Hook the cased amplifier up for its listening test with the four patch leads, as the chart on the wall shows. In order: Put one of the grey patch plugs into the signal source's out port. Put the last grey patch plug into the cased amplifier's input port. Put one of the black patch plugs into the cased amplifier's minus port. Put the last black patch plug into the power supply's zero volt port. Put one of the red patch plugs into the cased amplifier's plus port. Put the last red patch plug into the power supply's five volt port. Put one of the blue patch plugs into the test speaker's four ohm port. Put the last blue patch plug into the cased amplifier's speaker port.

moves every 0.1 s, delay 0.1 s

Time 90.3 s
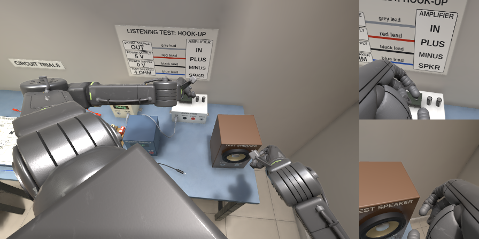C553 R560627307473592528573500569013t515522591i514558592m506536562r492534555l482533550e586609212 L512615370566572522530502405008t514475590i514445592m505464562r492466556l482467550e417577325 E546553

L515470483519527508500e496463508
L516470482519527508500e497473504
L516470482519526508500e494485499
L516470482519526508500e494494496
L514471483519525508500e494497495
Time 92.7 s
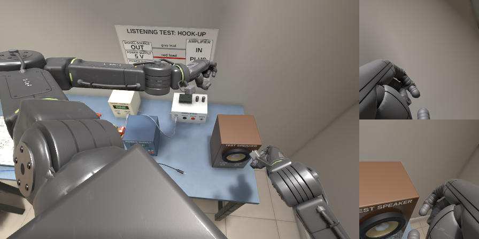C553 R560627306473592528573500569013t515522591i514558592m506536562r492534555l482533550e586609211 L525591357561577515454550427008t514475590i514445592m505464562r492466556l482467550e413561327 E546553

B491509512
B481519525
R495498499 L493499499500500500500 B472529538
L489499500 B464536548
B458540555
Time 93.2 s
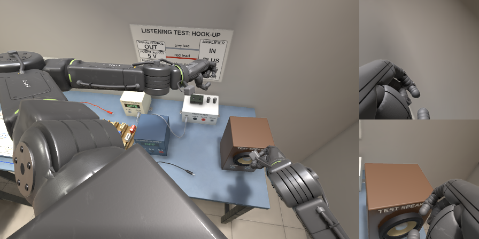C553 R558627306473592529573500569013t515522591i514558592m506536562r492534555l482533550e580609214 L524591356561578515454550427008t514475590i514445592m505464562r492466556l482467550e404562324 E546553

B456542558
B456542557
B459539554
B465534547
B473527537
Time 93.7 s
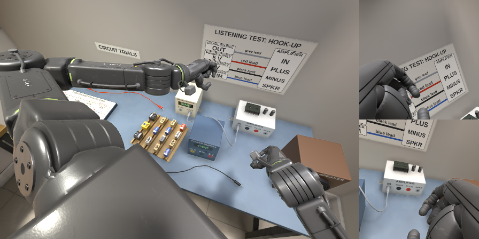C553 R560627306473592528573500569013t515522591i514558592m506536562r492534555l482533550e586609212 L526591356561578515454550427008t514475590i514445592m505464562r492466556l482467550e410561325 E546553

B481519525
B491509513
B496507508
B495514514
B489526526
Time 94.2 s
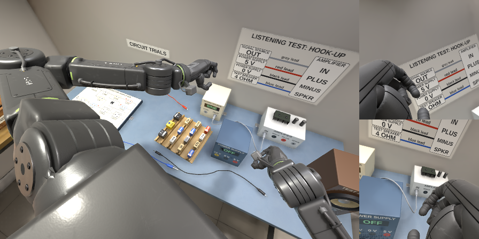C553 R561627306473592529573500569013t515522591i514558592m506536562r492534555l482533550e588609211 L526591356561578515454550427008t514475590i514445592m505464562r492466556l482467550e415561327 E546553

B484536538
L486499502 B479545548
B476551554
B475554556
B475553555
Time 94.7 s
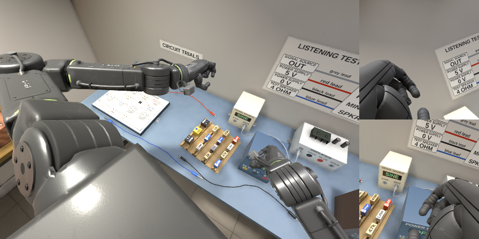C554 R559627306473592528573500569013t515522591i514558592m506536562r492534555l482533550e584609214 L525591356561578515454550426008t514475590i514445592m505464562r492466556l482467550e408562325 E546553

B477549552
B480543546
B484534537
B489524526
B495513514
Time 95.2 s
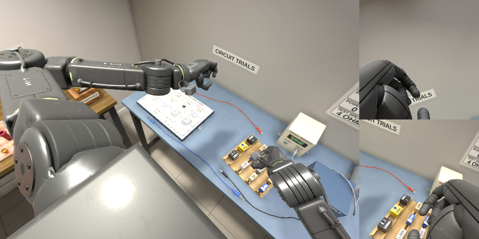C554 R561627306473592528573500569013t515522591i514558592m506536562r492534555l482533550e588609211 L526591356561578514454550427008t514475590i514445592m505464562r492466556l482467550e413561326 E546553

hold
hold
hold
hold
hold
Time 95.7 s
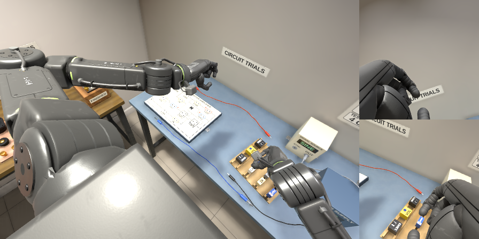C553 R560628306473592528573500569013t515522591i514558592m506536562r492534555l482533550e585609212 L525591357561578515454550427008t514475590i514445592m505464562r492466556l482467550e411561327 E546553

hold
hold
hold
hold
hold
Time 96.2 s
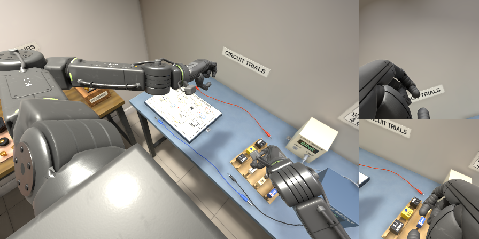C553 R560627306473592528573500569013t515522591i514558592m506536562r492534555l482533550e587609211 L525591357561578515454550427008t514475590i514445592m505464562r492466556l482467550e413561327 E546553

hold
hold
hold
R500502498 L500501498
R501507498e500507500 L501506498e501506501
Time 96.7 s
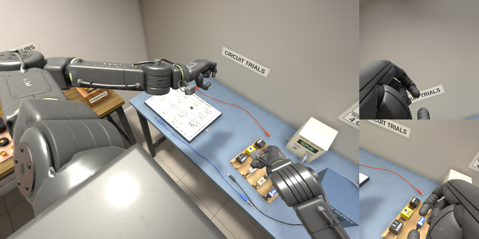C553 R560627306473592528573500569013t515522591i514558592m506536562r492534555l482533550e587609211 L525591357561578515454550427008t514475590i514445592m505464562r492466556l482467550e413561327 E546553

R501515498e500516501 L500515498e501515501
R500524499e500524501 L500524498e500523501
R500530499e499528500 L500531499e501526501
R500531499e499528499 L500531499e501527501
R500529498e499527499 L500528498e501526501
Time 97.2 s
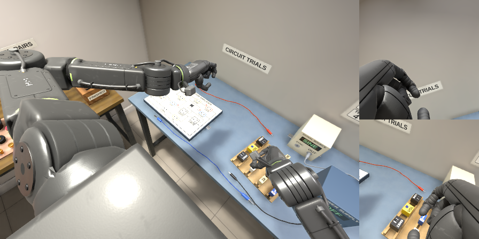C553 R560628307473592528573500569013t515522591i514558592m506536562r492534555l482533550e586610211 L525592357561578515454550427008t514475590i514445592m505464562r492466556l482467550e413562327 E546553

R500526498e500526500 L500525498e500525501
R500526498e500526500 L500525498e500525501
R500525499e500526501 L500525498e500525501
R500525499e500526501 L500525498e500525500
R500525499e500526501 L500525498e500525501
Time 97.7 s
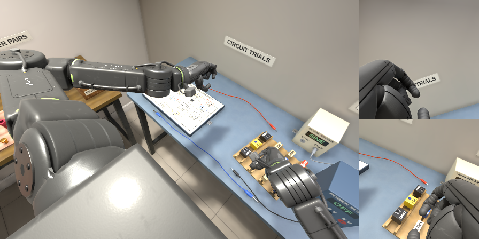C553 R560629306473592528573500569013t515522591i514558592m506536562r492534555l482533550e586609211 L525593357561578515454550427008t514475590i514445592m505464562r492466556l482467550e413561327 E546553

R500524498e500526501 L499524498e500526500
R500521498e501525502 L499520498e500526500
R500513498e501519503 L500513499e500520500
Re501510503 Le500511500
L500501499
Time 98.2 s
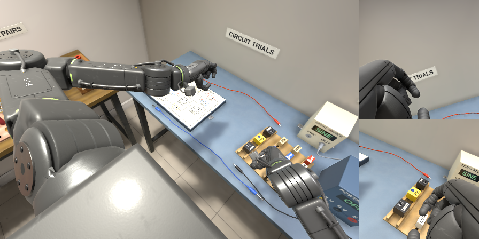C553 R560627306473592528573500569013t515522591i514558592m506536562r492534555l482533550e586609211 L525591357561578515454550427008t514475590i514445592m505464562r492466556l482467550e413561327 E546553

hold
hold
E497500
E479503
R500500499 E449507
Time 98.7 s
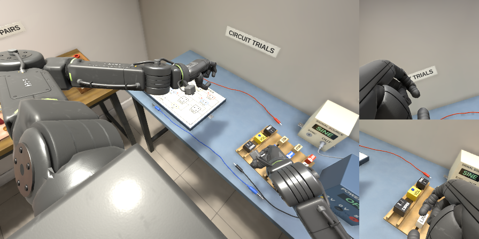C553 R559627307473592528572500569013t515522591i514558592m506536562r492534555l482533550e587609212 L524591357561578515454550426008t514475590i514445592m505464562r492466556l482467550e412561326 E546553

E417513
E397516
E397516
E417513
E449508
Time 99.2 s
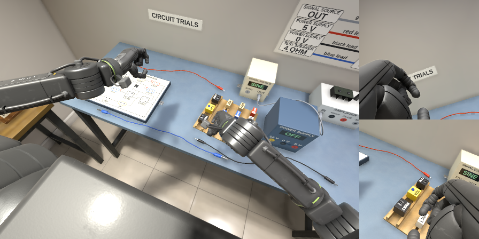C557 R521626327463592514535500594013t515522591i514558592m506536562r492534555l482533550e586607253 L468590357548578540491550414008t514475590i514445592m505464562r492466556l482467550e380560281 E520557

hold
hold
hold
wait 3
R500500499
R497501499e501497504
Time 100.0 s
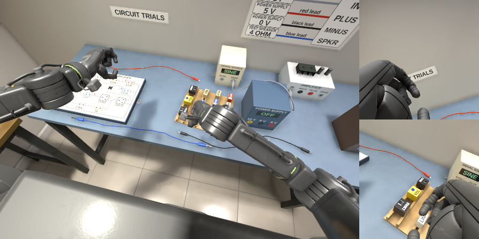C558 R509626329462592509523500597013t515522591i514558592m506536562r492534555l482533550e583607264 L452589352543578546502550413008t514475590i514445592m505464562r492466556l482467550e374560265 E513558

R490504498501499501500e503490511
R484508497502498502500e507481520
R482516496502497502500e511471527
R487524496e513462532
R498531497e515456532
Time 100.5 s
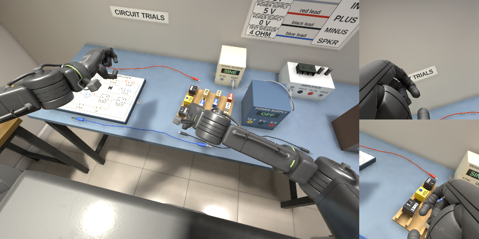C558 R503629328460591510521498598013t515522591i514558592m506536562r492534555l482533550e585602270 L452589352543578546502550413008t514475590i514445592m505464562r492466556l482467550e375560265 E513558

R512534498499501499500e515454529 L501499498
R522532500498502499500e513458523
R524525501497503498500e510465517
R519516501e506477511
R511507500e503487506
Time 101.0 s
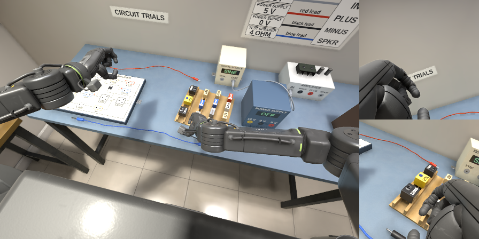C558 R508643328462592509523500597013t515522591i514558592m506536562r492534555l482533550e591583281 L452589352543578546502550413008t514475590i514445592m505464562r492466556l482467550e374560265 E513558

hold
hold
hold
R500509499
R500519499
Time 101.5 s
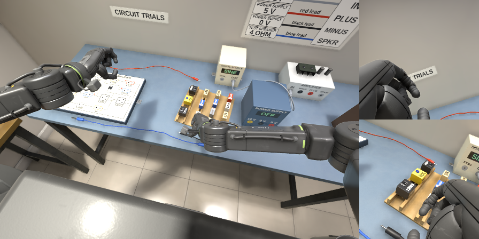C558 R510644329462592509523500597013t515522591i514558592m506536562r492534555l482533550e591582282 L452589352543578546502550413008t514475590i514445592m505464562r492466556l482467550e374560265 E513558

R500527499
R501527499501501500500
R501519499e495508498
Re497503500
hold
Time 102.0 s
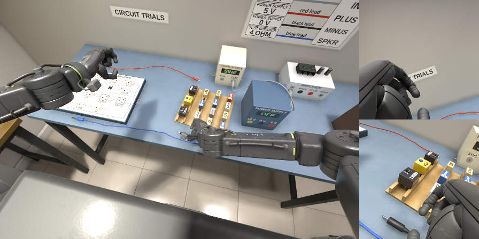C558 R510653329462592509524500597013t515522591i514558592m506536562r492534555l482533550e589587280 L452589352543578546502550413008t514475590i514445592m505464562r492466556l482467550e374560265 E513558

R500500499
hold
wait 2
R498503501
R496506504
R491512508500501500500
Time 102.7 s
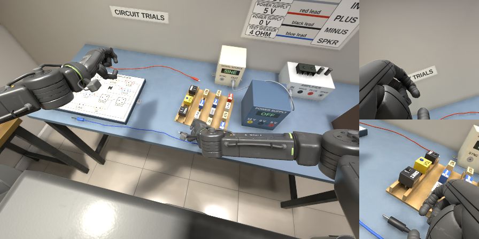C558 R509654329462592510524500597013t515522591i514558592m506536562r492534555l482533550e588587280 L452589352543578546502550413008t514475590i514445592m505464562r492466556l482467550e374560265 E513558

R488517511500502500500
R487521511500503500500
R489522510
R493520506
R497517503
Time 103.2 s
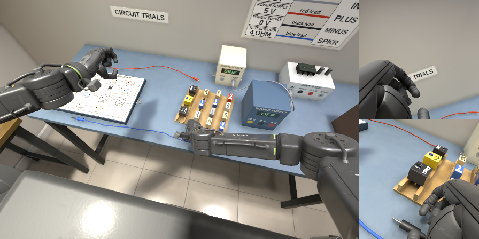C558 R504663334463592510526500596013t515522591i514558592m506536562r492534555l482533550e580593281 L452589352543578546502550413008t514475590i514445592m505464562r492466556l482467550e375560265 E513558

R499512500e492505500
R501508499e495502500
R501504499e497501501
Re498501500
hold
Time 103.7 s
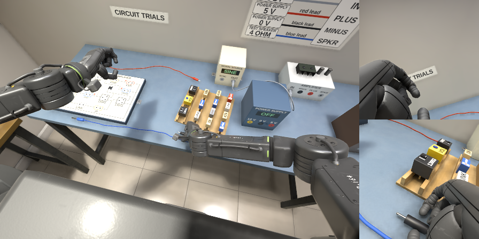C558 R504667334463592510527500596013t515522591i514558592m506536562r492534555l482533550e578594281 L452589352543578546502550413008t514475590i514445592m505464562r492466556l482467550e375560265 E513558

hold
R500500499500501501500t500503500i500497500
R500501499t500505500i500495500
hold
R500500499500500500500i501495500
Ri501495500
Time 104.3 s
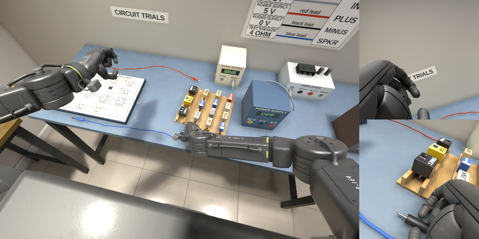C558 R504667334462592511527500596006t515526591i515553592m506536562r492534555l482533550e577595281 L452590352543578546502550413008t514475590i514445592m505464562r492466556l482467550e375560265 E513558

Rt500501500i501495500
Rt500502500i501495500
Rt500499500i500499500
Rt500504498i500495498m500500499
Rt501509496i501491495m500500497r500500497l500500498
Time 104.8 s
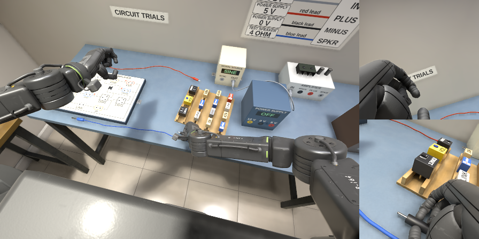C558 R503667334462592511527500596004t515526591i516548592m506536562r492534555l482533550e577595281 L452590352543578546502550413008t514475590i514445592m505464562r492466556l482467550e375560265 E513558

Rt501512494i502489493
Ri502490494m500500497l501500498
Ri502489494m500500497r500500498l501501498
Rr500500498
Rm500500497r500500498l500500498
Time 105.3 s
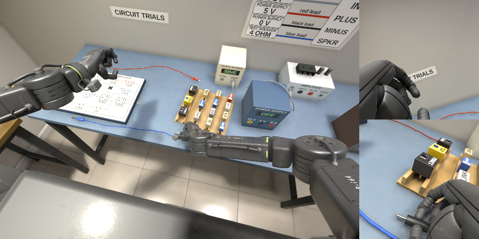C558 R503667334462592511527500596001t514528590i517547592m506537558r492534552l483533547e577595281 L452590352543578546502550413008t514475590i514445592m505464562r492466556l482467550e375560265 E513558

Rr500500498l500500498
hold
Rt502511495m500500498r500500498l500500498
R501498498
R501496498
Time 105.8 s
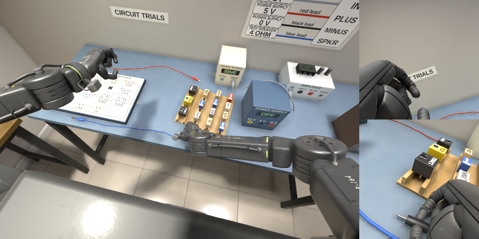C558 R503667334462592511527500596001t514528590i516546592m506537554r492534549l482533544e577595281 L452590352543578546502550413008t514475590i514445592m505464562r492466556l482467550e375560265 E513558

R501490498m500501499r499501499l500501499
R502482499
R504471498500500501500e512486505
R506460498501500502500e517480506
R507449496r500501499l500501499e522475506
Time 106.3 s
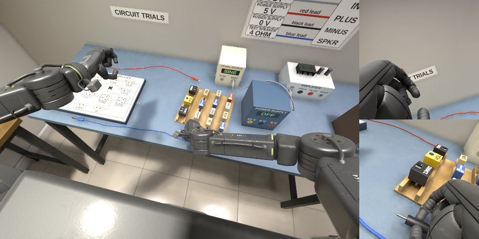C558 R504658334461592511527500596001t514528590i516546592m506538553r491535548l482534543e581591282 L452590352543578546502550413008t514475590i514445592m505464562r492466556l482467550e375560265 E513558

R509440496501501503500e525472505
R511434495501501503500e526469504
R512432494501501504500e526466503
R512430494501501504500e526465501
R512430494501501504500e523465500
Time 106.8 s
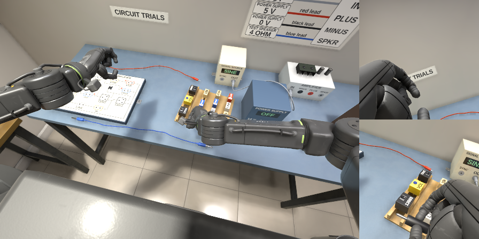C558 R508631332457589513529500596001t514528590i516546592m506538553r491536547l482535542e592578283 L452589352543578546502550413008t514475590i514445592m505464562r492466556l482467550e374560265 E513558

R513430494501501504500e523464498
R516430495501501504500e521464496
R518431496501502505500e523464493
R521431497502503506500e524465489
R524433498502504506500e524465486
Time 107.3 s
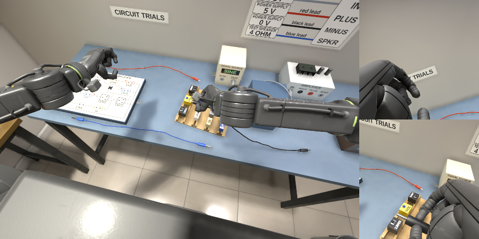C558 R515602331452586516531500595001t514528590i516546592m506538553r491536547l482535542e602563281 L452589352543578546502550413008t514475590i514445592m505464562r492466556l482467550e374560265 E513558

R527433498502505507500e526468481
R529434499503505507500e525470478
R530434499503505508500e524471476
R530435500503505508500e521471475
R530435500503505508500e519474475
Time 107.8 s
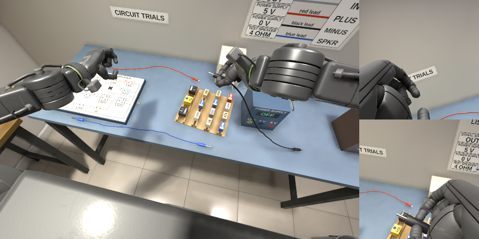C558 R525578331445581522538500593001t514528590i516546592m506538553r491536547l482535542e610552274 L452590352543578546502550413008t514475590i514445592m505464562r492466556l482467550e374560265 E513558

R531437499503505508500e517476474
R533441498503505507500e517479472
R538448497502505506500
R544456496502505505500
R552466495502504504500
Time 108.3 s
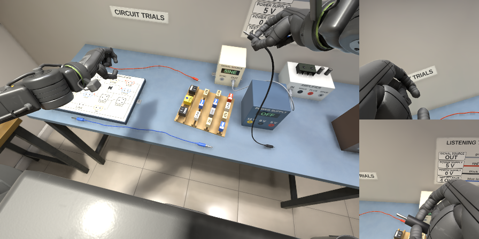C558 R541551331439574530545501589001t514528590i516546592m506538553r491536547l482535542e619541260 L452589352543578546502550413008t514475590i514445592m505464562r492466556l482467550e374560265 E513558

R559477493501504503500
R564488492500504501500
R565497491499504501500
R563507491498504500500
R560518491497504501500
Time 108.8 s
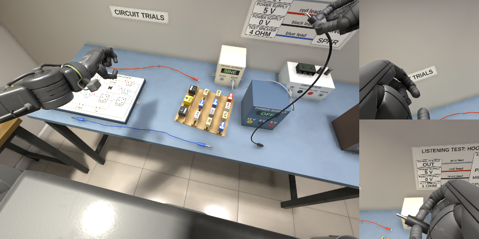C558 R564545329439572533549502587001t514528590i516546592m506538553r491536547l482535542e625543244 L452589352543578546502550413008t514475590i514445592m505464562r492466556l482467550e374560265 E513558

R555529492495505501500
R550539492493506502500
R546547492492507502500
R544552492491507502500
R543554492490507502500
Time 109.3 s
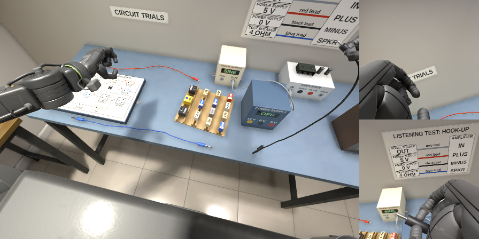C558 R588562326439573531557512582001t514528590i516546592m506538553r491536547l482535542e628548224 L452589352543578546502550413008t514475590i514445592m505464562r492466556l482467550e374560265 E513558

R542554493490507502500
R538550493491506502500
R533544494492506502500
R527535494494505501500
R519526496
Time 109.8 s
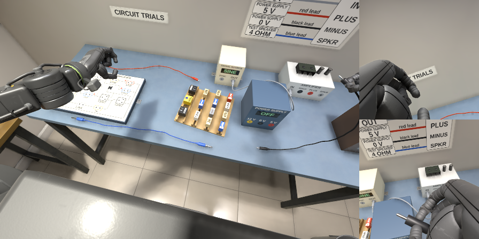C558 R602581323439574528562523575001t514528590i516546592m506538553r491536547l482535542e628549219 L452589352543578546502550413008t514475590i514445592m505464562r492466556l482467550e374560266 E513558

R512516497497502500500
Rt503511495
hold
hold
hold
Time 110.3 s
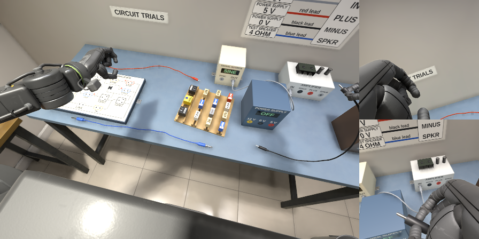C558 R606587323439575526564526572001t515528590i516546592m506538553r491536547l482535542e628550218 L452589352543578546502550413008t514475590i514445592m505464562r492466556l482467550e374560265 E513558

hold
hold
R499499499
hold
hold
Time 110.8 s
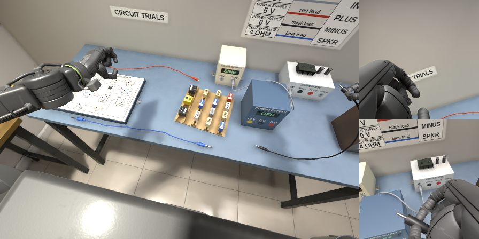C558 R606587323439575526564526572001t515528590i516546592m506538553r491536547l482535542e628550218 L452589352543578546502550413008t514475590i514445592m505464562r492466556l482467550e374560265 E513558

R499499499
hold
hold
hold
hold
